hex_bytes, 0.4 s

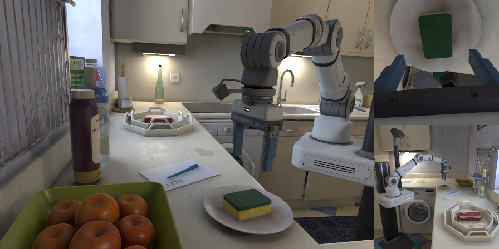R 149 183 511, 1 100 0, -42 0 91, 90. Camera 320, 1 22 98, 100 -4 0

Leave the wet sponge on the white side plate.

done
